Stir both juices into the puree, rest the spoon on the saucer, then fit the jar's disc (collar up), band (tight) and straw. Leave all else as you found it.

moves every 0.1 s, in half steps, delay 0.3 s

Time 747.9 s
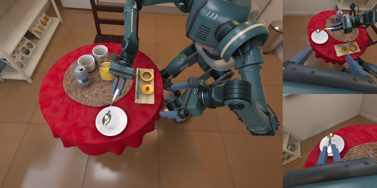C558 R479644337473552419405501532016e498600455 L530614315436571529542500591110e621626299

hold
hold
R497510493498500499500
R496522488
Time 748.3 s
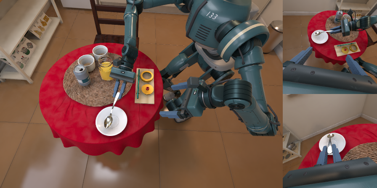C558 R479648337474550418404500530016e499605455 L530614315436571529542500591110e621626299

R499528495
R500530507
R503530511
R503530511
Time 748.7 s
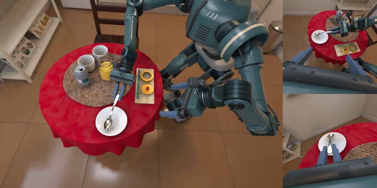C558 R479651335475550417404500530016e499607454 L530614315436571529542500591110e621626299

R503534511
R504534509500500500500
R503528507e503516507
R503524507500500500522
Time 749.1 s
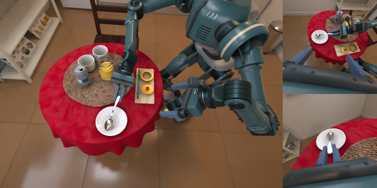C558 R479658338474550417405500530016e500613455 L531613315436571529542500591110e621626299

R502516504
hold
hold
hold
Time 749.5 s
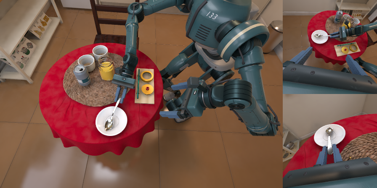C558 R480664339474549417405500530023e501618457 L531614315436571529542500591110e621626299

hold
hold
hold
hold
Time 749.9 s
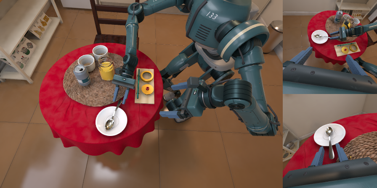C558 R480664339474549417405500530038e501618457 L530614315436571529542500591110e621626299

hold
R501486505
R506470513503502499500
R521456527508504495500
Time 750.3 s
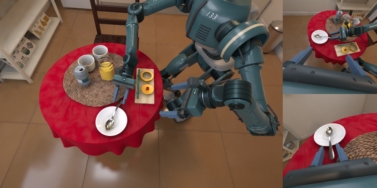C558 R480664339474549417405500530038e501618457 L531614315436571529542500591110e621626299

R542452539514504492506e483456527
R566470552521508489500e486458522
R589494561527514486500e492468514
R598498567529516487500e495474504
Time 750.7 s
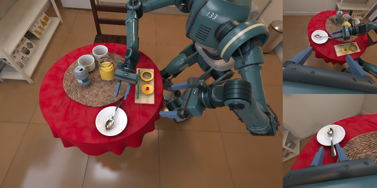C558 R482658342474552419405501531038e499615460 L530614315436571529542500591110e621626299

R598492567527516491500e497474498
R592488564523514493500e500478488
R580486556518512497500e503476480
R559496541513510498500
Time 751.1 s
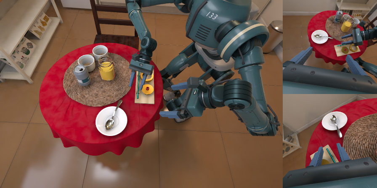C558 R503654357472569434409503542044e497607464 L530614315436571530542500591110e621627299

R536504522
R516506508
hold
hold
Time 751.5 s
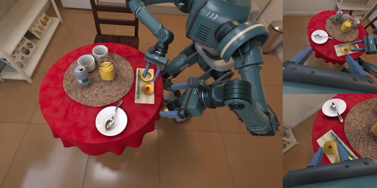C558 R518652367469577444413500549044e497603461 L531614315436571529542500591110e621627299

hold
R502500501
hold
hold
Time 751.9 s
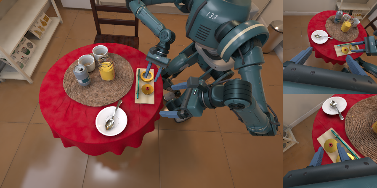C558 R519652367469577444413500549044e497603461 L531614315436571529542500591110e621627299

hold
R496508495500500500492
R493520489
R492536479
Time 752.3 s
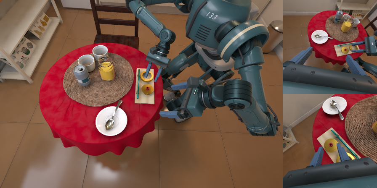C558 R520652367469577444413500549044e497603461 L531614315436571529542500591110e621627299

R490546475499500502500
R490542478
R492532483
R495524490
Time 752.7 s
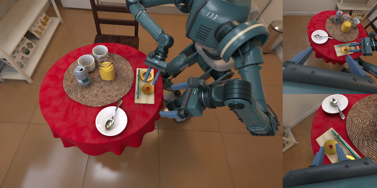C558 R518658364469577444413500549036e497606459 L531614315436571529542500591110e621627299

R497518493
R498510496
hold
hold
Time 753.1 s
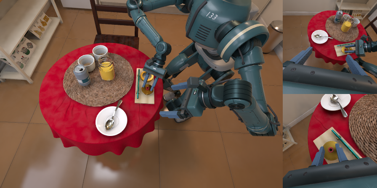C558 R516665361468577444413500549036e499611457 L531614315436571529542500591110e621626299

R500500500500500500472
hold
hold
hold
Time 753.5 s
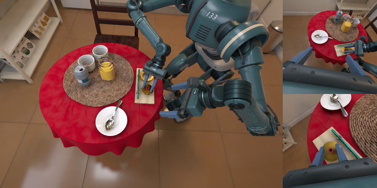C558 R516666361468576444413500549036e499612457 L531614315436571529542500591110e621626299

hold
hold
hold
hold
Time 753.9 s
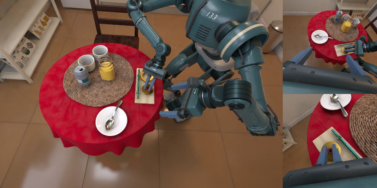C558 R516666361468577444413500549016e499612457 L531614315436571529542500591110e621627299

R500488500 L488506512502504501500
R498472503 L473514525506506506500
R485454512e490464517 L451524545509510512500
R473442525500502500500e486454531 L434534565509516515500
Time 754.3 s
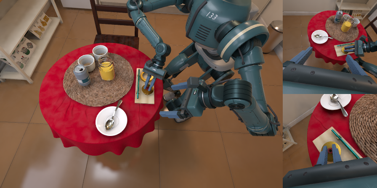C558 R516666361468577444413500549016e499612457 L530614315436570530542500591110e621627299

R454436540 L422540577511518516500
R438434551500504500500 L416544580513516517500
R431438559 L416544580513516517500
R429444562501502498500 L418544581513518517500e436554550
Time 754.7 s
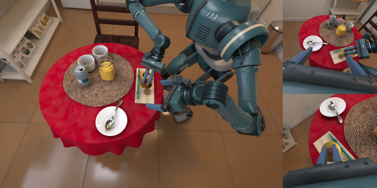C558 R512655365468576444413500550016e497605460 L518620326433562541551498586110e614633301

R425448562501504498500 L417544583513516517500e437552557
R423452561500504500500 L417544583513516517500e438546558
R420456561500504500500 L418542581511516516500e437540560
R419460560500504500500 L419542579511516516500
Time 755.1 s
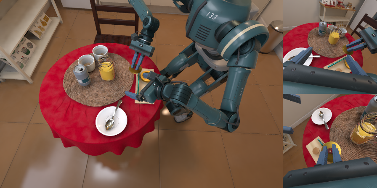C558 R497641378467577445414500552016e495597478 L500630344433549555562497578110e600645310

R419466551500504500500 L422540577511514516500
R422474539500504500500 L428536571511514516500
R442484518500504500500 L447528552507510511500
R465494500e499492497 L467518531504504505500
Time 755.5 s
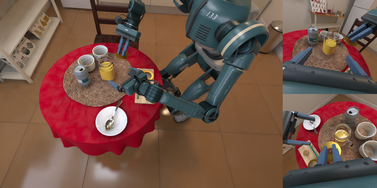C558 R479631392465577446416501554016e497592495 L482640363435536567572498570110e586653324

R485498493501502503500 L485508512
R495500497 L496502502
hold
hold
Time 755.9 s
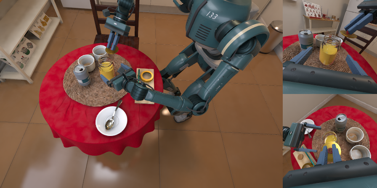C558 R468628395464577447417501556016e498591499 L471645373438528573576500565110e577655333

hold
hold
hold
R493504489505500496500
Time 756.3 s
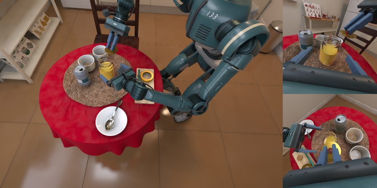C558 R468628395463576447417500556016e498590498 L471645373437528573576500565110e576655334

R483506473509500494500
R474510458513500489500
R468512452516500489500
R475518461511500493500
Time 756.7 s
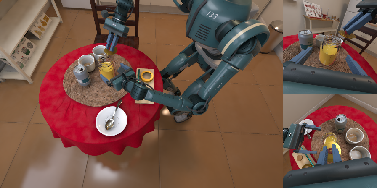C558 R467629393465578449417500556016e497590497 L471645373437528573576500565110e576655334

R485520474
R491518488
R494512491
R495506492
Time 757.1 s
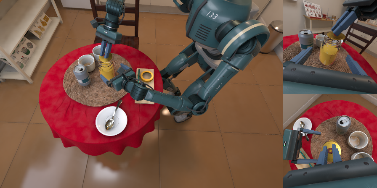C558 R461633385471585456417501556016e495590482 L471645373437528573576500565110e576655334

R497504493
R495504497500500500500
R496504500496500502500
R501504498492500505500
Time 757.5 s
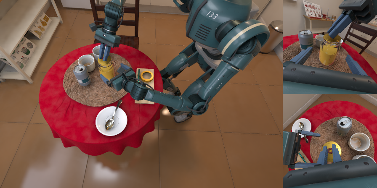C558 R460634383470585456417500556016e495591479 L471645373437528573576500565110e576655334

R507506497490500505500
R505506499490500505500
R502506504490500505500
R501506503492500505500
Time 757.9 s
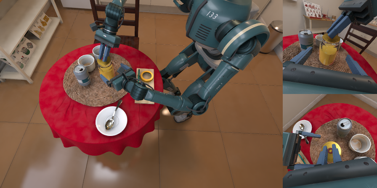C558 R459634382468582452417500556016e495592480 L471645373437528573576500565110e576655334

R500506504495500501500
hold
R502506501
hold
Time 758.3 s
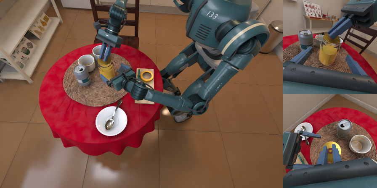C558 R460635383464577448417500556016e495593484 L471645373437528573576500565110e576655334

hold
R500500500500500500500
hold
hold
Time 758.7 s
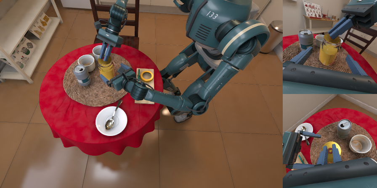C558 R460635383464577447417500556016e495594486 L471645373437528573576500565110e576655334

hold
R498500499500500500522
hold
hold
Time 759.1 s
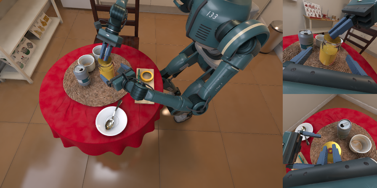C558 R460635383464577447417500556016e495594486 L471645373437528573576500565110e576655334

hold
hold
R504490505
R508478510
